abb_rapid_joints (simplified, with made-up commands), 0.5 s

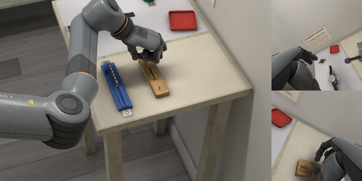R joints 59 36 -68 86 28 -86 99, 681 -116 894, 7 -1 -100, 82 -56 6, 4, tips 17 32 108, 25 61 109, 6 44 75, -13 40 66. L joints 73 58 -45 118 64 -97 68, 573 99 1174, 0 0 -100, -100 0 0, 96, tips 17 13 122, 29 -106 123, 6 -107 125, -18 -107 121. Torso joints 654. Base. Camera 163 -846 1798, 36 55 -76, 84 -55 0
T_ROB_R: MoveAbsJ [58.7,36.2,-67.9,86.2,27.5,-85.5,98.7], v10, fine, tool0;
T_ROB_R: g_MoveTo 4.3;
T_ROB_R: Set_thumb [17.3,31.7,107.6];
T_ROB_R: Set_index [25.2,61.1,109.0];
T_ROB_R: Set_middle [5.6,44.0,74.7];
T_ROB_R: Set_ring [-13.1,40.2,66.4];
T_ROB_L: MoveAbsJ [73.4,57.8,-44.9,118.3,63.6,-97.4,67.9], v10, fine, tool0;
T_ROB_L: g_MoveTo 96.0;
T_ROB_L: Set_thumb [16.9,12.7,122.0];
T_ROB_L: Set_index [29.1,-106.0,123.5];
T_ROB_L: Set_middle [5.6,-106.9,124.6];
T_ROB_L: Set_ring [-18.0,-107.0,121.0];
Set_torso [653.5];
Set_base [0.0,0.0,0.0];

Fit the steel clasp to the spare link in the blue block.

T_ROB_R: MoveAbsJ [57.5,34.9,-68.9,84.2,26.2,-84.1,99.7], v40, fine, tool0;
T_ROB_R: Set_thumb [16.8,32.0,107.3];
T_ROB_R: Set_index [25.5,61.7,109.2];
T_ROB_R: Set_middle [5.6,44.1,74.2];
T_ROB_R: Set_ring [-13.2,40.2,65.7];
